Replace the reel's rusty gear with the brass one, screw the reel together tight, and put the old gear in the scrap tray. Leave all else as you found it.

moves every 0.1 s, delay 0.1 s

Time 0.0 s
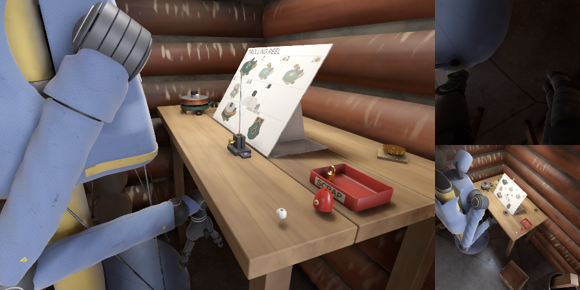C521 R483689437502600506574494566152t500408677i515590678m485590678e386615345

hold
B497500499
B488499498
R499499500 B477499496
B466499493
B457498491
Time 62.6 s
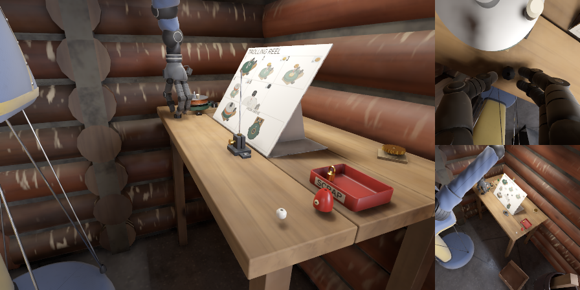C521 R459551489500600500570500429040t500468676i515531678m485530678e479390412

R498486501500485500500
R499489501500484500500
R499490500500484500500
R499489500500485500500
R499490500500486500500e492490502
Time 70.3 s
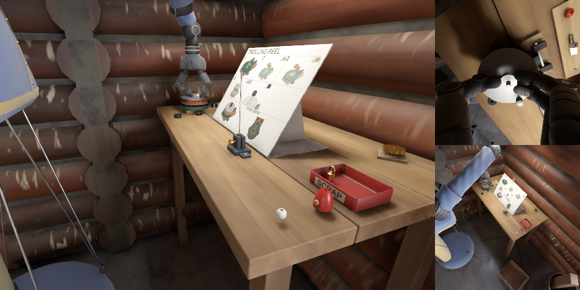C521 R474544515501600500599499484022t500477657i515521659m485522659e475395423

R497480500
R497476500
R497476500
R497477501
R498477495500501501500
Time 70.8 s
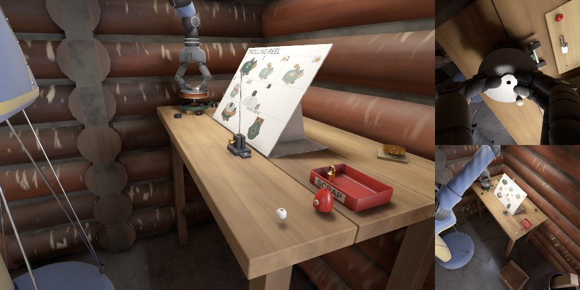C521 R474535515501600500599499484021t500478657i515521660m485522661e473388420

R500475485500504501500
R504477471500507500500
R507482459500509500500
R508490452499511500500
R507497451499512500500
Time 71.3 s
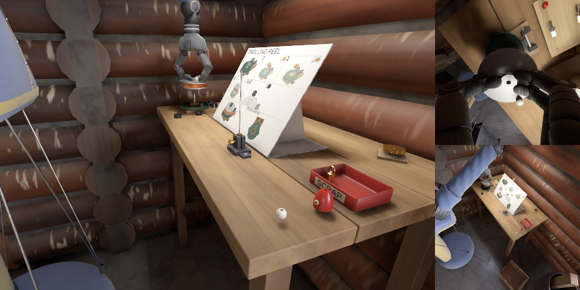C521 R476525503501600501597500475021t500478657i515520660m485522661e476382407

R507504452499511500500e516500462
R507510453499511501500e517504463
R506517455499511501500e518509466
R506522458500512500500m500483491e518514470
R505528461500512500500
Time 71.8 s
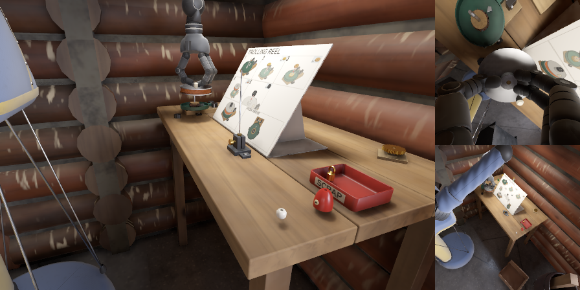C521 R480531475500600500588500453021t500478657i515520660m485522661e487383382

R504533466499511500500
R503536472499510500500e525540479
R502535480499508500500e525544482
R501529487500505500500e515531492
R499519496e507517501
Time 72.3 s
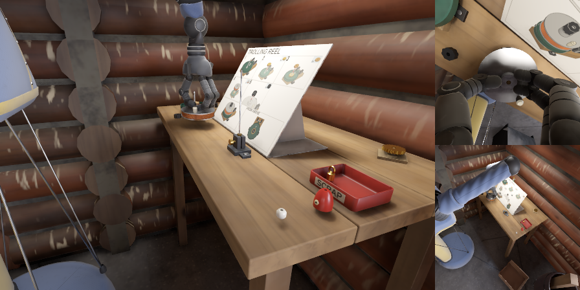C521 R483550459499600500578500437021t500478657i515520660m485522661e498400373

R498510500
R498506501
R499503500t500514494i500484492m500482490
hold
hold
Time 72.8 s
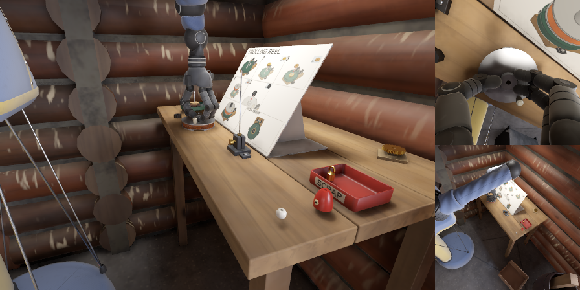C521 R483555459500600500577500437021t500477658i515520660m485522660e499402373

hold
R499500501t500511494i500489494m500487493
Rt500504498i500496498m500495498
Rt500499500i500501500m500501500
Rt500498500i500502500m500502500
Rt500497500i500504500m500504500
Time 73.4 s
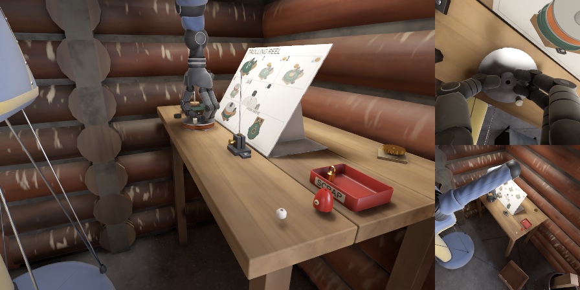C521 R483555459500600500577500437023t500476658i515520660m485522660e499403374

Rt500496500i500505500m500505500
Rt500488501i500513500m500512500
Rt500491500
Rm500509500
Rm500506500
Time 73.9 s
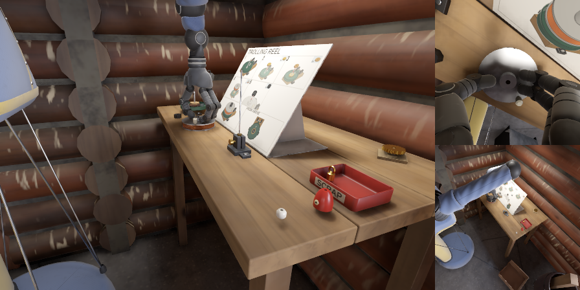C521 R483555459500600500577500437044t500465659i515531660m485532660e499403374

R499497500i500502500
R499487500
R497476502500501500500m500499500
R492468510500504500500m500498500
R487466520499507500500i500499500m500497500
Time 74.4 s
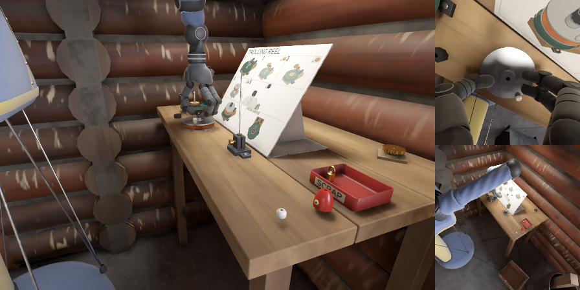C521 R483549459500600500577500436050t500464658i515535660m485537660e497398372

R483470532499510500500
R481475542499512500500e488491533
R482480547500513500500e488496538
R485484550500513500500e489501539
R489489551500513500500
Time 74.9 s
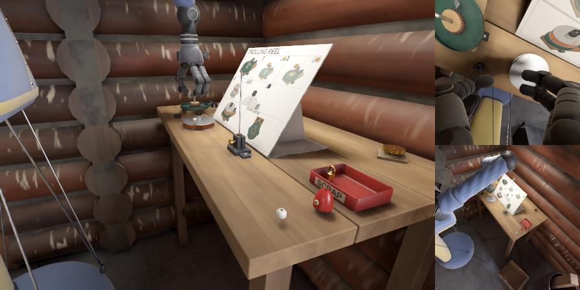C521 R475536477500600500563500423048t500464658i515534660m485535660e492393385

R492493552500513500500
R497497553500513499500
R500501552501512499500
R503508546501511500500
R506515536501509500500
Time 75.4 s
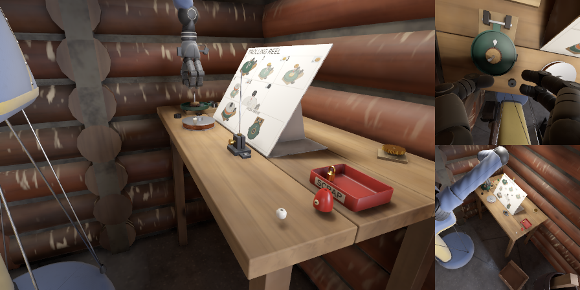C521 R472533507500600499541500409048t500464658i515534660m485534660e485400411

R505518521501505499500
R501519507
R499518500e502511505
R499516498
R499508500
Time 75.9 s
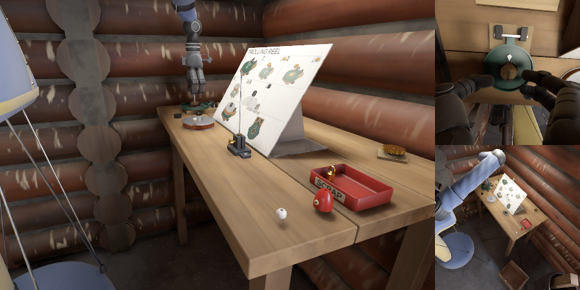C521 R474543515500600500535500406048t500464658i515534660m485534660e484407417

R499502500
hold
hold
hold
hold
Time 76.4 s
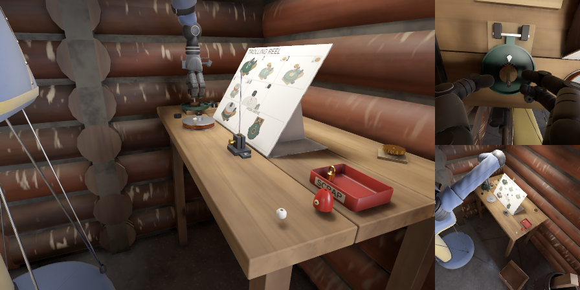C521 R474545515500600500535500406048t500464658i515534660m485534660e484408418

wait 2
R499498500
hold
R499499500
hold
R499504501
R498512502
R498517502
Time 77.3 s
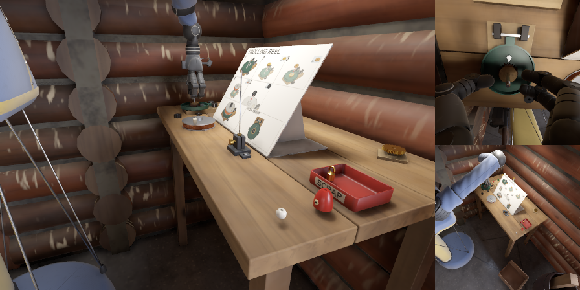C521 R474546515500600500535500406048t500464658i515534660m485534660e485408418

R499517501
R499511500
hold
hold
hold
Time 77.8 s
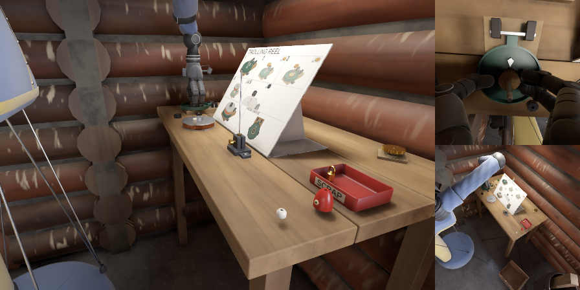C521 R474553515500600500535500406048t500464658i515534660m485534660e485413420

hold
Rt500508500i500491500m500492500
Rt500512500i500488500m500488500
Rt500510500i500488500m500488500
Rt500500499i500499499m500500499
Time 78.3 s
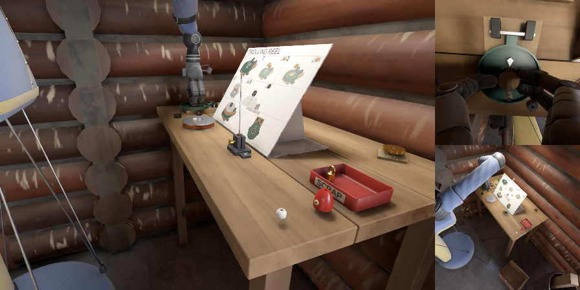C521 R474552515500600500535500406037t500470659i515529661m485529661e485413419

Rt500503497i500498497m500498497
Ri500498497
R498494501t500506498i500495498m500495498
R499484501i500494498
R499476501t500506498i500493498m500494498
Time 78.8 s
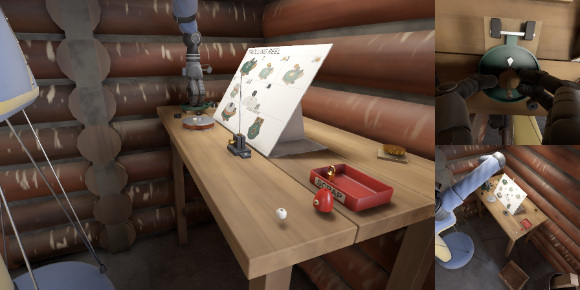C521 R474551515500600500535500406037t500470658i515530660m485530660e485413419

R499473501t500507498m500493498
R498474501t500507497
R498474501499500500500t500508497i500492497
R493475502499503500500
R483478504499506500500t500509496i500491497m500492497
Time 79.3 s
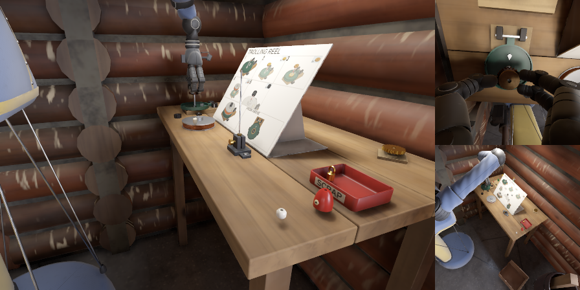C521 R474537515500600500533500406037t500471659i515530661m485530661e483403416

R470485507500510500500
R461495509500514500500
R458508509499517500500t500510495i500489496m500491496e494513518
R461518508499517500500e495519520
R465526507500516500500e498526519
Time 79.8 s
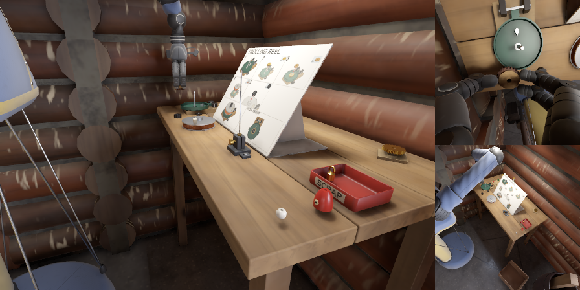C521 R457536519500600500511499401037t500470659i515530661m485529661e481404421

R470532506500516500500t500512494i500489495m500490496e500531518
R476535505500515500500e500533517
R483535503500512500500e501532513
R490529502500508500500t500513494i500487495m500489496e502526508
R495519500e502517504
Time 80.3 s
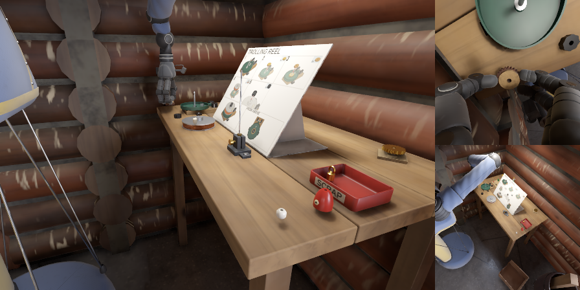C521 R444554521500600499485499401037t500470659i515530661m485529660e480419430

R499510500501501500500e502509501
R499507499
R499504499
hold
hold
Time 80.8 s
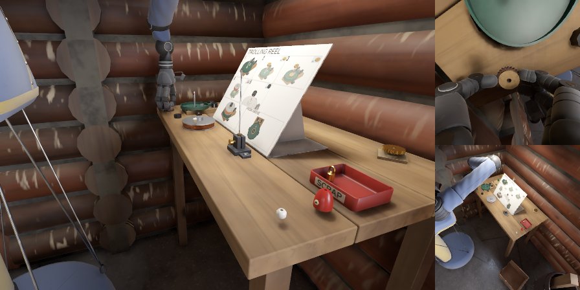C521 R444559521500600500483500401037t500470659i515529661m485529660e480425432

Rt500507497i500494498m500494498
Rt500501500i500499500m500499500
Rt500498500i500502500m500502500
Rt500497500i500503500m500503500
Rt500495500i500505500m500505500
Rt500495500
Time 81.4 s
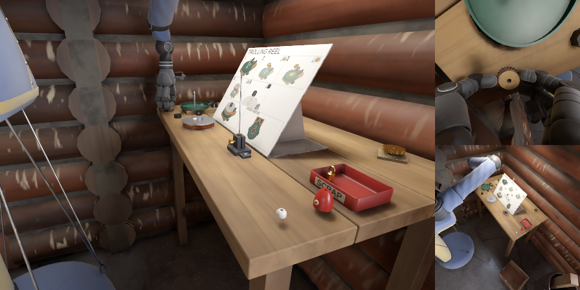C521 R444559521500600500483500401041t500468659i515532661m485531661e480425432

Ri500503499
Rt500498499
R500492499i500500499
R502479497501501499500m500500499
R510468487503504498500
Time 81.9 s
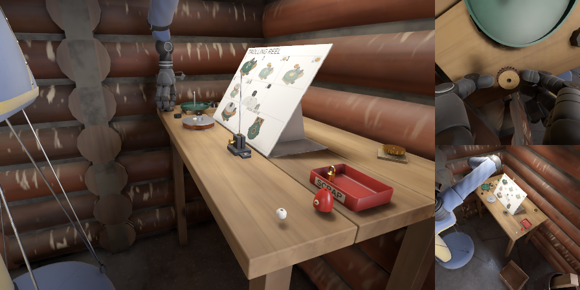C521 R444558521500600500483500401048t500464659i515535661m485534661e480424431

R520463472506509497500
R528462460509513496500
R529462454510514496500e528477432
R527463451509514496500e523477431
R523464451509514496500e519478430
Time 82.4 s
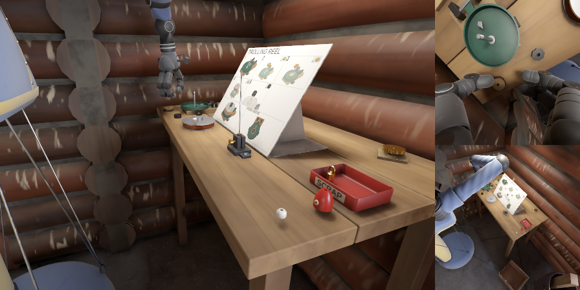C521 R455540506507599512467514407048t500464658i515535660m485534660e492411406

R521465450509514496500e515480431
R521466449509514495500e511482431
R520468447509514495500e507483430
R519470446509513495500e503485430
R519471445508513494500e500487432
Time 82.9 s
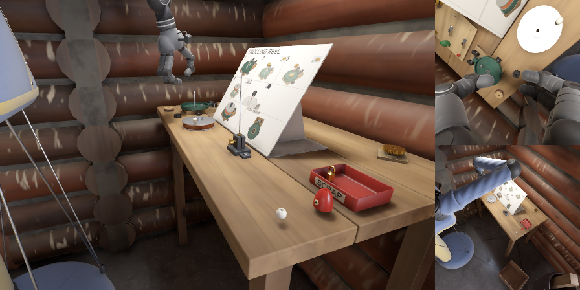C521 R468521478520594527446534423048t500464658i515535660m485534660e499400368

R519473444508514494500e496489433
R519475445507514495500e492489434
R520476444504514496500e491491434
R522479444502514498500e488494437
R523481444500514501500e485498437
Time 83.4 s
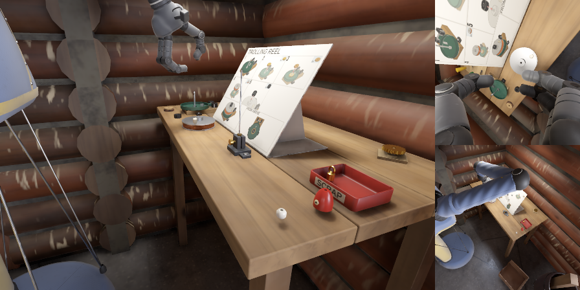C521 R480507448536587534433550445048t500464658i515535660m485534660e496393332

R525483444498514502500e484501438
R527486444498514502500e482505441
R530489445499515500500e482509443
R533493446500515498500e483515446
R536496448501515496500e484520449
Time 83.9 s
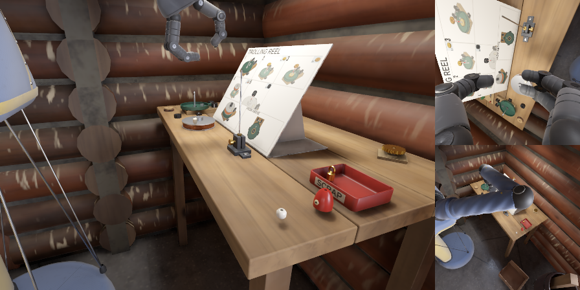C521 R495499417542587525420549465048t500464658i515535660m485534660e487394298

R539500450501514494500e485524451
R543503453501514495500e482516459
R546507457501514496500e482510464
R549510462502514500500e487517471
R553513466501514504500e494523477
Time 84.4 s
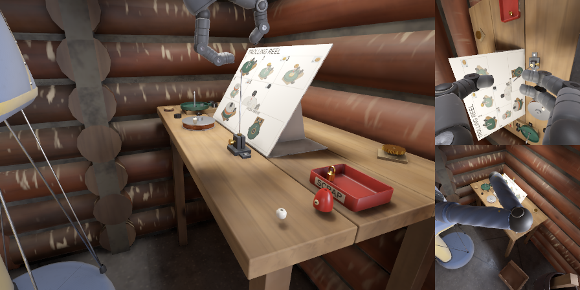C521 R520501388554583515417555490048t500464658i515535660m485534660e476404271

R556517471501514508500e500521488
R559519477502514510500e505517497
R560521483502513511500e512514508
R560523488502513511500e518511519
R560525494502513510500e522509527
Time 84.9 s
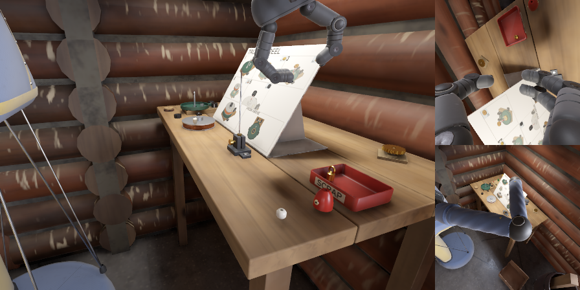C521 R547510375542591507410541512048t500464658i515535660m485534660e478411270

R560527499503513510500e526511535
R559528504503514510500e530513543
R558529508502514510500e533516552
R556529514502513510500e533517560
R552528517502512509500
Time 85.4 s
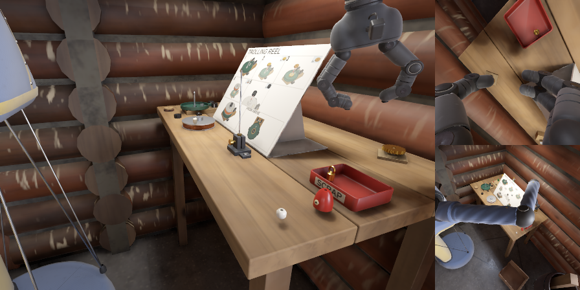C521 R579526374523597503409520537048t500464658i515535660m485534660e493416291

R547525519501512508500
R539523520500511507500
R533521520500509506500
R531519519500508505500
R526516518499508504500
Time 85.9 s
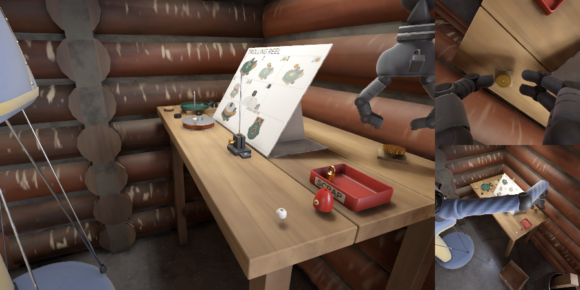C521 R605541383505600502418503557048t500464658i515535660m485534660e508431333

R521514518499506504500
R513509513499504502500
hold
hold
hold
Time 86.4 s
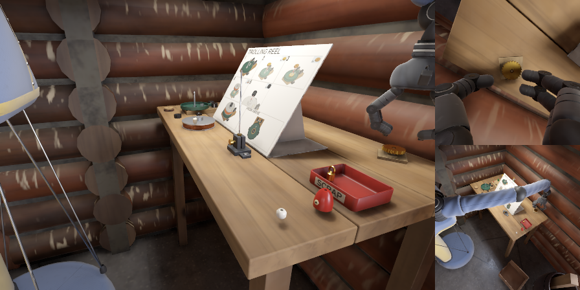C521 R613547389499600500423499563048t500464658i515535660m485534660e510439352

hold
hold
hold
R497499502
hold
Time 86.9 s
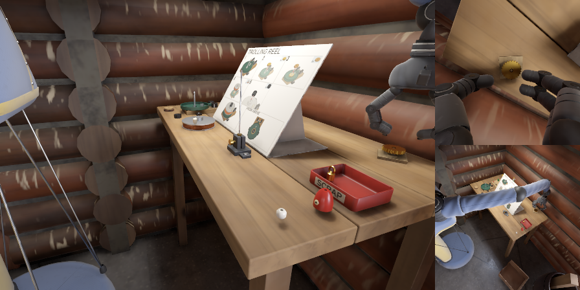C521 R613547389500600500422500563048t500464658i515535660m485534660e510439352

hold
R497498500
hold
R496501500
R493510500
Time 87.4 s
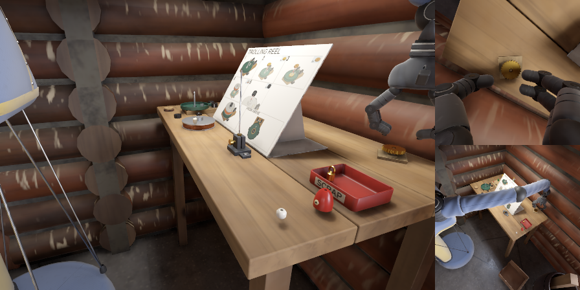C521 R613547389500600500422500563048t500464658i515535660m485534660e510439352

R491518500
R493519499
R496513499
R497506500
hold
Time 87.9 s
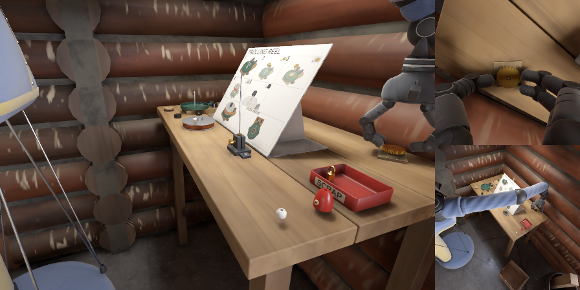C521 R611555389500600500422500563048t500464658i515535660m485534660e510442349

hold
hold
hold
R498498499
R498497499
R498497499
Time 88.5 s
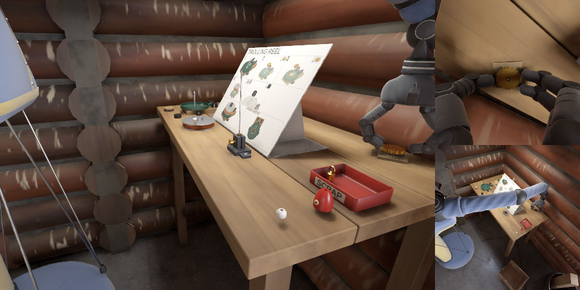C521 R610556389500600500422500563048t500464658i515535660m485534660e510443348

hold
hold
Rt500506500i500494500m500494500
Rt500512500i500488500m500488500
Ri500488500m500488500
Rt500500499i500500499m500501500
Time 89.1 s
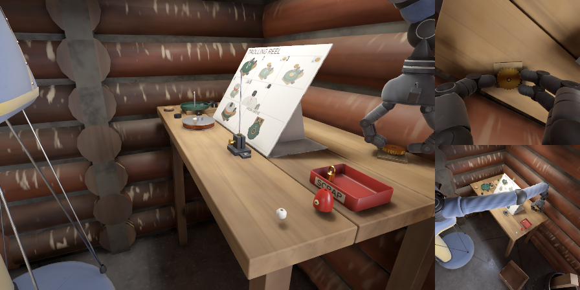C521 R610555389500600500422500563038t500469659i515529660m485529660e510442348

Rt500505496i500498497m500497497
Rt500510494i500494495m500494495
R498495500t500512495i500491496m500491496
R497487500
R497475502500500499500t500513495i500490496m500489496
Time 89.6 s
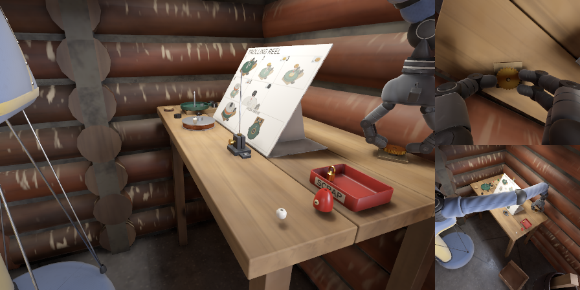C521 R611555389500600500422500563037t500470659i515529660m485529660e510442348

R495462507500501496500e497477490
R494454512501502494500t500513494e495472481
R493450515502503492500e495473480
R494450519502504492500e494476484
R493450523503504492500e494477487
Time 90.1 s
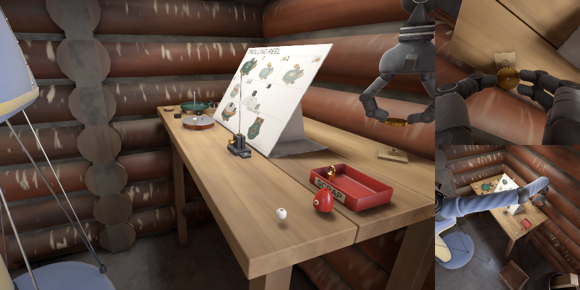C521 R609536393508600502424505565037t500470659i515529660m485530660e508428338

R491451525503503492500e494478489
R489453526503503492500e494481490
R487454528504503492500e494482490
R484456529504503492500e493483490
R480458530504502492500e494485491
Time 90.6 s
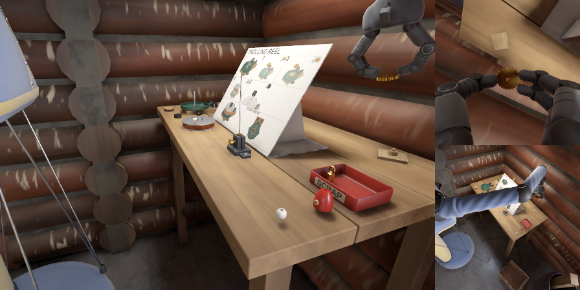C521 R605511407524597506430513571037t500470659i515529660m485530660e504414329

R477461531505502493500e494487491
R474463532506503493500
R471467532506503493500
R468469533506502493500
R464474533507502493500e496494492
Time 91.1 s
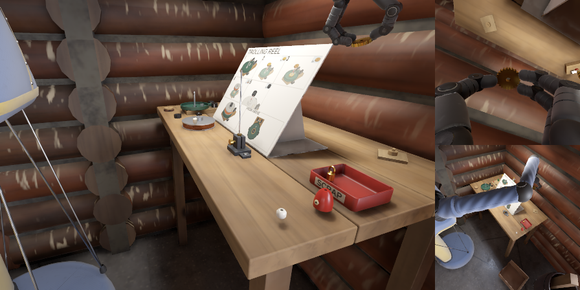C521 R594491423539591513437516576037t500470659i515529660m485530660e500406323

R461477532508502493500e496495491
R459480530508502494500e496495492
R458484530508501495500e497497494
R456487530508501495500
R455489529508501496500
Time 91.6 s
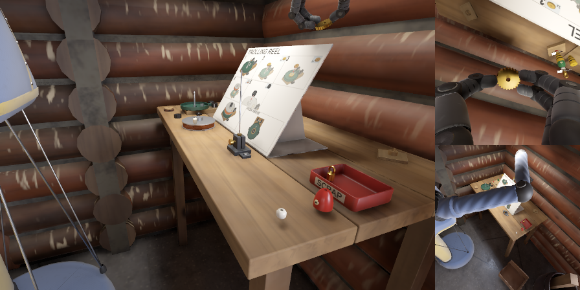C521 R573480440551583523442513580037t500470659i515529660m485530660e497401319

R454492528508501498500
R453495527507501500500e501498506
R453497527505501504500e501494513
R453498527503501507500e502494519
R454502527501501509500e503496523
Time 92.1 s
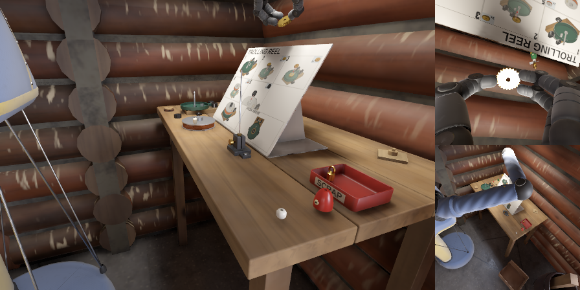C521 R547476457552579532445503583037t500470659i515529660m485529660e497397324

R454504526500501511500e503497526
R454506526499501512500e503498529
R454508526498501511500e503499531
R455511527498502511500e501495534
R456513528498502511500e496486536
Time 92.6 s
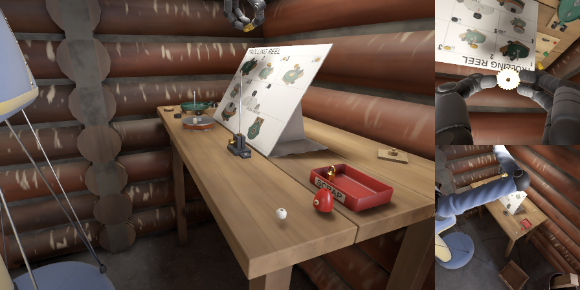C521 R525480469539587531447494584037t500470659i515529660m485529660e497395337

R457516528497502510500e496489537
R459519528497502510500e500501539
R462523528496502510500
R464525529496502510500
R466529530496502509500e496503545
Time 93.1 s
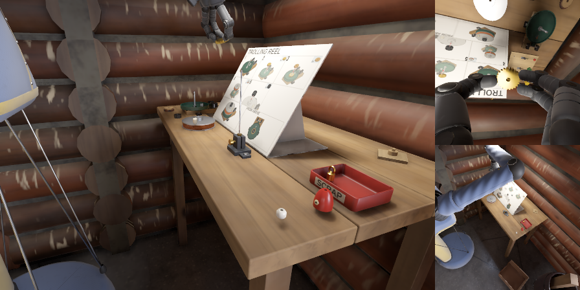C521 R502490484524594525452489587037t500470659i515529660m485529660e496392358

R470531530495503508500t500513493i500490497e492498548
R472532530495503507500e495509549
R476535530495503507500e499523548
R481539530494503507500e498528549
R484540530494503506500e496530550
